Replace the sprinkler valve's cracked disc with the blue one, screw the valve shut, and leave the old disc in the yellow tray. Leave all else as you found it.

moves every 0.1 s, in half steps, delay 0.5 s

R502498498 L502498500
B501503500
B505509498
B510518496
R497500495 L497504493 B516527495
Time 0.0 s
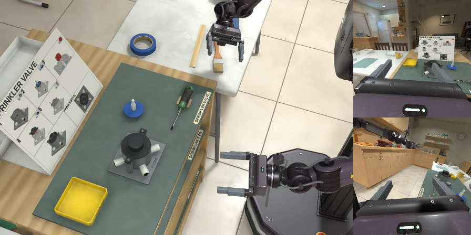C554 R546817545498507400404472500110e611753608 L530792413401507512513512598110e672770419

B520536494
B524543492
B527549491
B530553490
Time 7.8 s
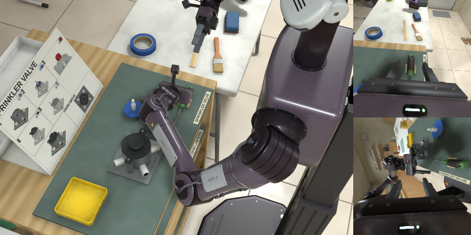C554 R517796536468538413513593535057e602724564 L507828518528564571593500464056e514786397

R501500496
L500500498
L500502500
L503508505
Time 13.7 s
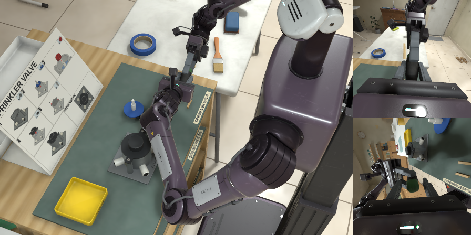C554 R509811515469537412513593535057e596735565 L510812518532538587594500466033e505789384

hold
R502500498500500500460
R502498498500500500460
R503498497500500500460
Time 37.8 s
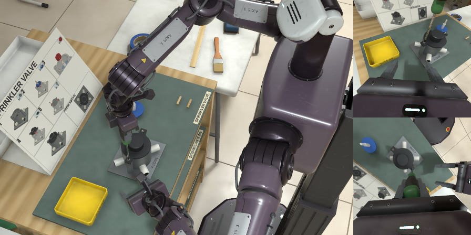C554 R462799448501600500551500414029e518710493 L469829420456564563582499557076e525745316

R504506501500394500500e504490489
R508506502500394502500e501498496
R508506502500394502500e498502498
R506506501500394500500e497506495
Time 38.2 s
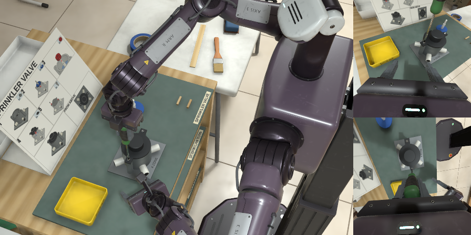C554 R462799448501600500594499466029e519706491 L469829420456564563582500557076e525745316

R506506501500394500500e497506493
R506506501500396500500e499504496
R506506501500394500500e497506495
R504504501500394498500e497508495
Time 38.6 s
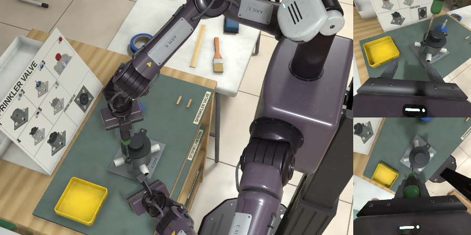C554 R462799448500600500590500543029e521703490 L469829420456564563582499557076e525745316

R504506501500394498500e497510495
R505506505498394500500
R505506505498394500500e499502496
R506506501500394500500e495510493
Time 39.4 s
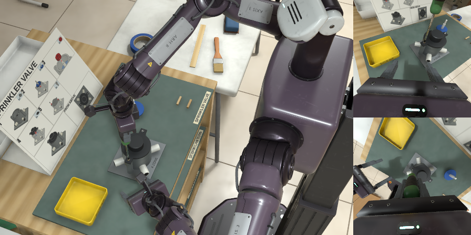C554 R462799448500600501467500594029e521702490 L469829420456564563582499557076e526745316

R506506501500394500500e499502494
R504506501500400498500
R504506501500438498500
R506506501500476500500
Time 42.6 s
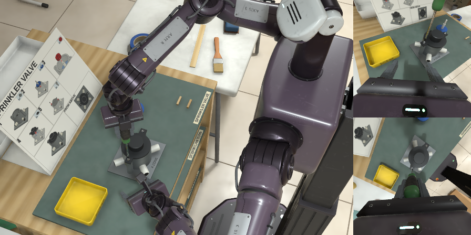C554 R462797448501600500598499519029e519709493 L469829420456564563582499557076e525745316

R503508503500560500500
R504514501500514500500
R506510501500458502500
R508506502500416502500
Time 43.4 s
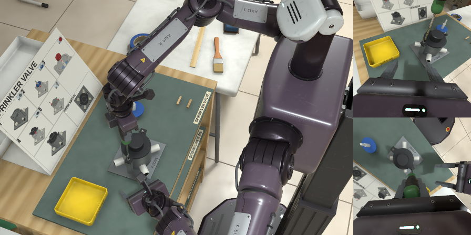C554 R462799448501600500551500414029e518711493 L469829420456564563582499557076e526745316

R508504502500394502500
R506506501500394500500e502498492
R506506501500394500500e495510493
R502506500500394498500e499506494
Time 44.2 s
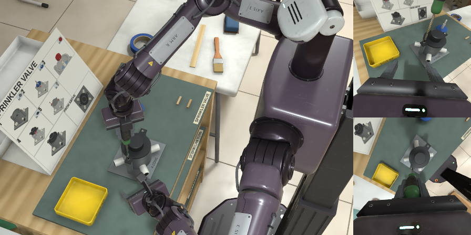C554 R462799448500600500594500533029e521702490 L469829420456564563582500557076e525745316

R505504505498394500500e497504493
R506504501500394500500e495512493
R506506499502394500500e496510491
R502506500500394498500e497508493
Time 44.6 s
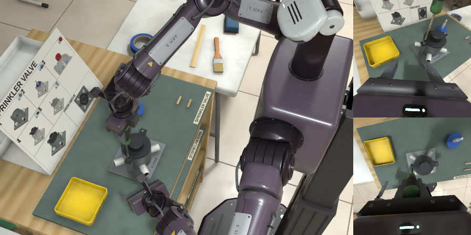C554 R462799447500600501534500594029e521703490 L469829420456564563582500557076e526745316

R504506501500394498500e497508493
R506504501500394500500e499502494
R506504501500394500500e499504496
R501504504498394498500e497508495
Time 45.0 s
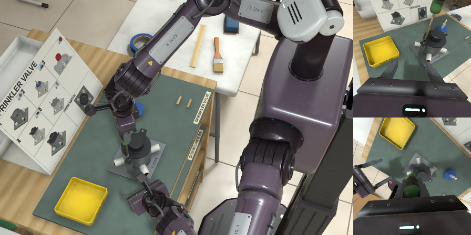C554 R462799448500600500457500590029e521702490 L469829420456564563582499557076e525745316

R504504501500396498500e498506491
R506504501500402500500
R506496501500436500500
R506488501500484500500
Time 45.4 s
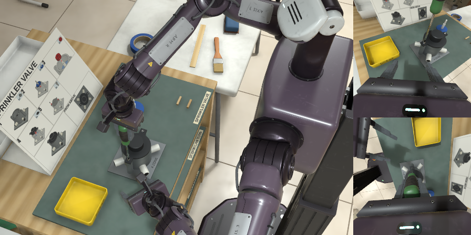C554 R462799448500600501406500534029e521702490 L469829420456564563582499557076e525745316

R506488501500540500500
R503494503500582500500
R503498503500598500500
R503498503500602500500
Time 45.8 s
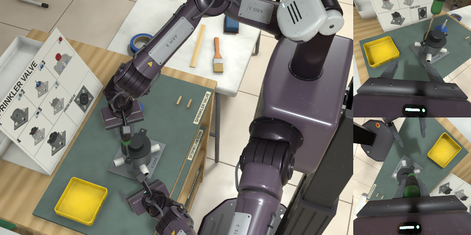C554 R462799448500600500409500460029e521701489 L469829420456564563582499557076e525745316

R503498503500604500500
R502498498502602500500e494522499
R502498498502602500500
R503498503500602500500e497512497
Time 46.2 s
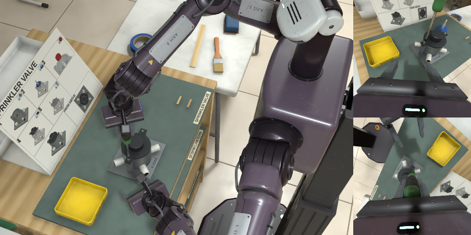C554 R462797448500600500402500481029e521702491 L469829420456564563582499557076e525745316

R505498503500604502500e498504498
R505498503500604502500e499500496
R504498501500602500500e498504491
R504498501500602500500e498506491
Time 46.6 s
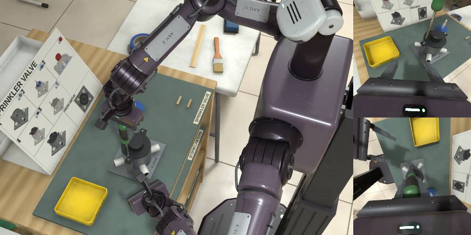C554 R462797448500600500417500556029e519707493 L469829420456564563582499557076e525745316

R504498501500604500500e499502494
R502498502500604500500e500500492
R503498503500604500500e498500489
R504498499502604500500e500504492
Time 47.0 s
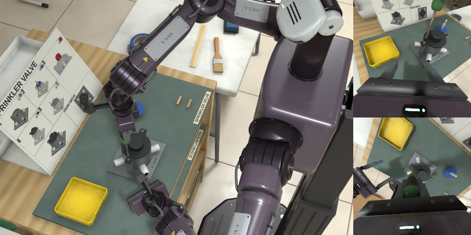C554 R462797448500600500480500598029e519708494 L469829420456564563582499557076e525745316

R502498498502602500500e500506492
R504500501500602500500e499504494
R503498503500604500500e499502494
R503496503500604500500e499500494
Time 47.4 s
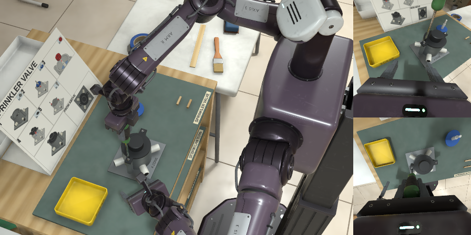C554 R462797448500600500555500583029e519708493 L469829420456564563582499557076e525745316

R503498503500604500500e499506496
R503500503500602500500e499506496
R503498503500602500500e499502494
R504496499502596500500e501500494
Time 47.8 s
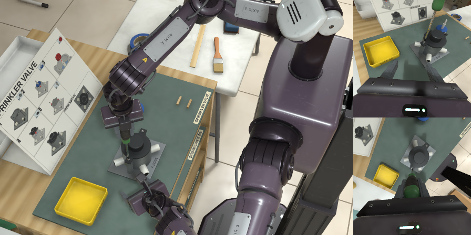C554 R462797447500600500596499529029e519709493 L469829420456564563582499557076e525745316

R504498501500560500500
R504498501500520500500
R503498503500504500500
hold
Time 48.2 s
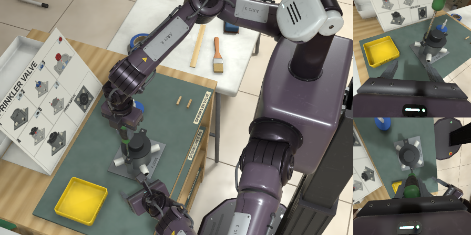C554 R462798448501600500583499445029e519709493 L469829420456564563582499557076e525745316

R504500501
R504508501
R506514501500492502500
R506510501500456502500
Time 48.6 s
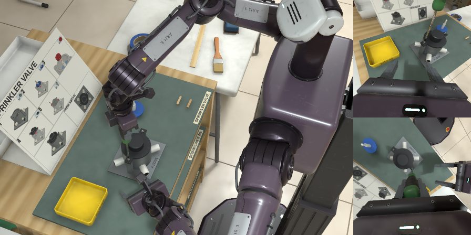C554 R462797448501600500550500413029e519709493 L469829420456564563582499557076e525745316

R504504501500418500500e506480483
R502506500500400498500
R504504501500396500500
R504504501500394500500
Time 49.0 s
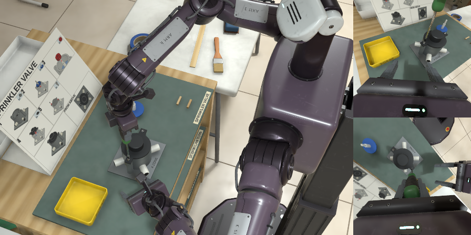C554 R462798448501600500549500413029e519710493 L469829420456564563582499557076e525745316

R506504501500394500500e503490486
R506504501500396500500e500500492
R506504501500396500500e499504496
R506506501500394500500e497506495
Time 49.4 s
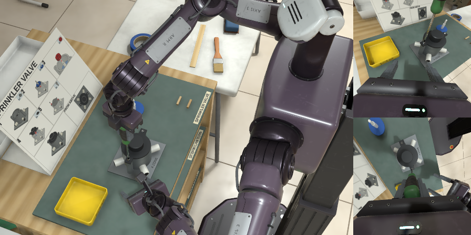C554 R462799448500600500580500440029e520706491 L469829420456564563582500557076e525745316

R506506501500394500500e497508497
R502506502498394498500e499506496
R503504503498396498500e499504494
R506504501500396500500e498504498
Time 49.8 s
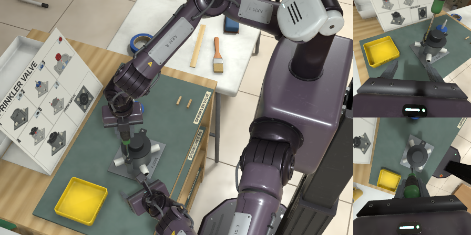C554 R462799448500600500597500524029e521703490 L469829420456564563582499557076e525745316

R506504501500394500500e497508497
R506504501500394500500e497506495
R506504501500396500500e499502494
R506506501500396500500e499504496
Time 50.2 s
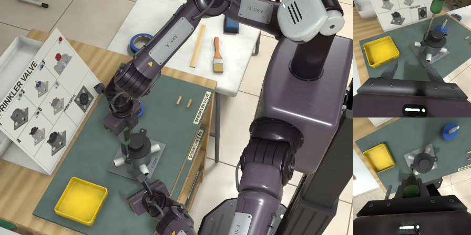C554 R462799448500600500552500586029e521702490 L469829420456564563582500557076e525745316

R503506505498394498500e497508495
R504504501500394498500e497508495
R504504501500396498500e497510495
R505504503500394500500e497506493
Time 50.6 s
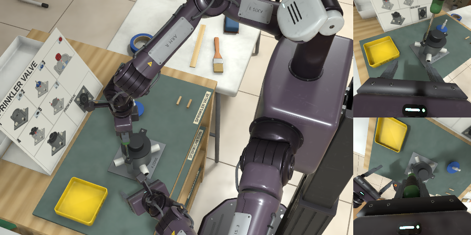C554 R462799448500600501476499597029e521702490 L469829420456564563582499557076e525745316

R506504501500394500500e499502496
R505504503500396500500e498502491
R504504501500402498500
R503496503500438498500
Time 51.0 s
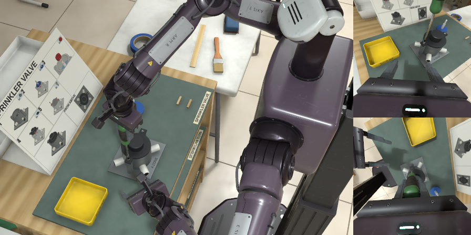C554 R462799448500600500420500560029e521702490 L469829420456564563582499557076e526745316

R505488503500484500500
R505488503500540500500
R506494501500582500500
R504498501500600500500
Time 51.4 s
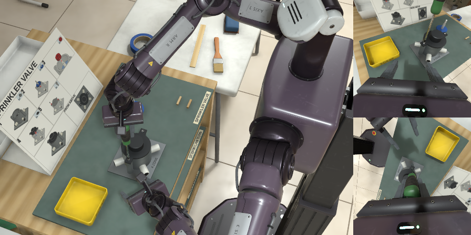C554 R462799448500600500403500476029e521702490 L469828420456564563582500557076e526745316

R502496502500602500500
R503498503500602500500
R504498501502602500500
R504498499502604500500e495520497
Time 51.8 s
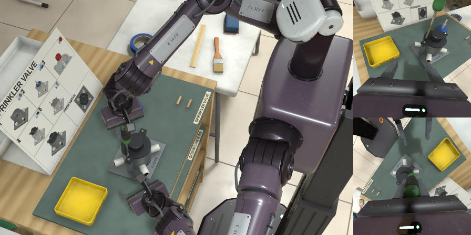C554 R462797448500600500407500463029e522700490 L469829420456564563582499557076e525745316

R502498500500604500500e497512495
R505498503500602502500e497506495
R503498503500602500500e499504496
R502498502500604500500e500502492
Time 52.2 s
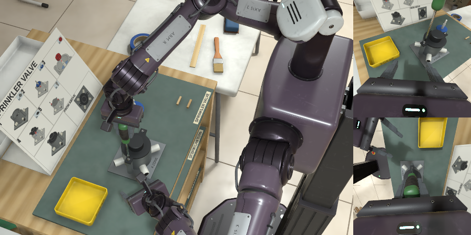C554 R462797448500600500407500538029e520706493 L469829420456564563582499557076e525745316

R503500503500604500500e500500492
R504498499502602500500e500500490
R502498498502602500500e499506494
R506498501500604502500e497504495
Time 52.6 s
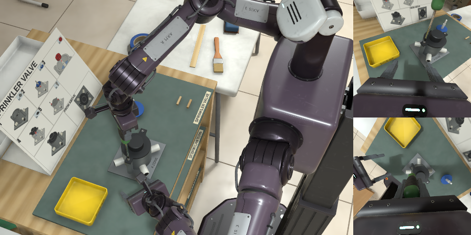C554 R462797448500600500462500592029e519709494 L469829420456564563582499557076e525745316

R503498503500604500500e501500496
R503498503500602500500e500502492
R504498501500604500500e499504494
R503498503500604500500e497504493
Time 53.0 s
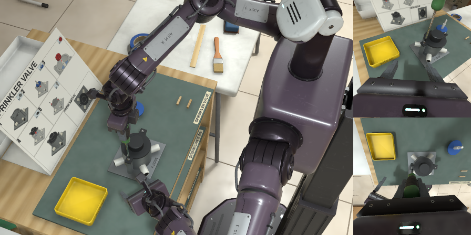C554 R462797448501600500538499592029e519708493 L469829420456564563582499557076e525745316

R503498503500602500500e497504493
R504498499502604500500e500504492
R504498499502604500500e500502490
R502498502500602500500e500500492
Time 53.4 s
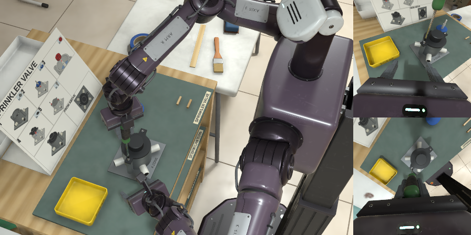C554 R462797448501600500588499547029e519708493 L469829420456564563582499557076e525745316

R502500502500596500500e500504498
R503508503500560500500
R506514501500514500500
R506510501500460502500
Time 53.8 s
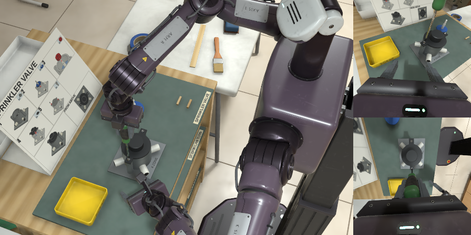C554 R462797448501600500592500462029e519709493 L469829420456564563582499557076e526745316

R504504501500416500500
R504504501500398500500
R504504501500396500500
R504504501500394500500
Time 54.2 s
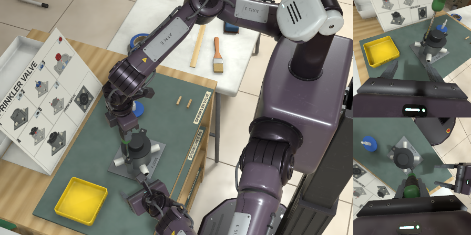C554 R462798448501600500551500414029e519709493 L469829420456564563582499557076e526745316

R506504501500394500500
R504504501500394500500e503494488
R506504501500394500500
R506506501500394500500e499504496
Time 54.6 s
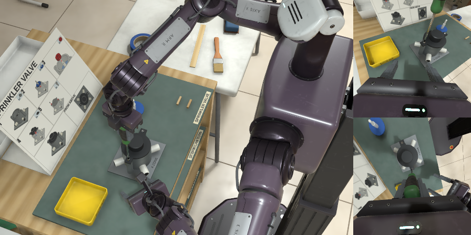C554 R462799448500600500580500440029e519707492 L469829420456564563582500557076e526745316

R506506501500394500500e496512499
R506504501500394500500e496510499
R503504503498394498500
R503504503498394498500e498504491
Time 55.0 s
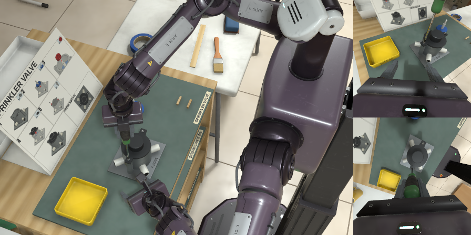C554 R462799448500600500597500524029e521703490 L469829420456564563582499557076e526745316

R506504501500394500500e497510497
R506504501500394500500e497508497
R506504501500394500500e497506495
R506506501500396500500e497508495
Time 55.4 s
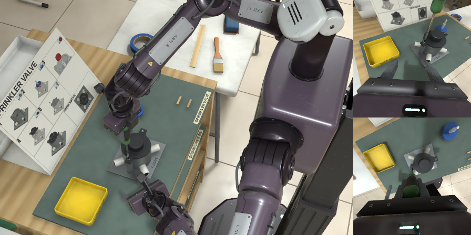C554 R462799448500600501552500586029e521702490 L469829420456564563582499557076e525745316

R506506501500396500500e497506493
R504506501500394498500e499504494
R504504501500394498500e498506491
R504504501500394498500e497510495
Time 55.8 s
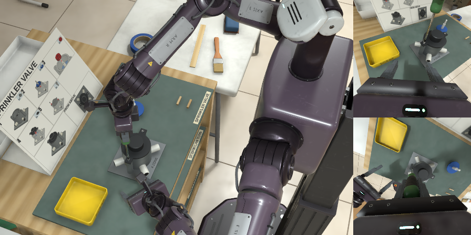C554 R462799448500600500476500597029e521702490 L469829420456564563582499557076e525745316

R503504505498394498500e498506498
R505504505498394500500e497506497
R506504501500400500500
R506504501500438500500e499502487
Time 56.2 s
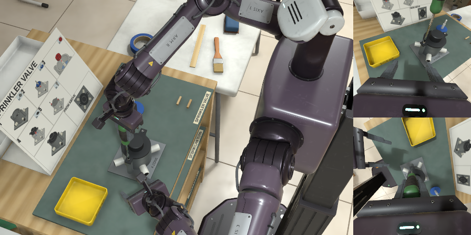C554 R462799448500600500420499560029e521702490 L469828420456564563582500557076e526745316

R505504503500478500500
hold
hold
R506492501
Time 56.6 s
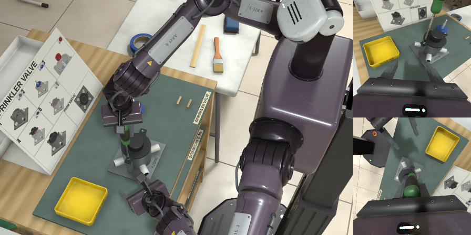C554 R462799448500600500403500476029e521702490 L469829420456564563582499557076e525745316

R504480499502502498500
R503474503502526498500
R507474508500554500500
R508480510500578502500
